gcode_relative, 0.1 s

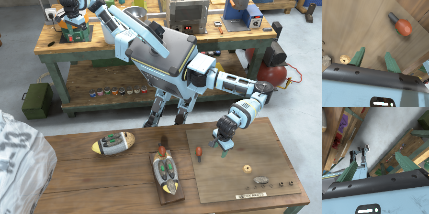R 308 -392 444, 0 0 -100, 0 -100 0, 110. L 319 524 91, 0 0 -100, -51 -86 0, 58. Base. Camera 1078 695 1221, -55 -39 -74, -56 83 -1

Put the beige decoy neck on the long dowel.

T2 G91 G1 X-4.1 Y23.1 Z-4.1
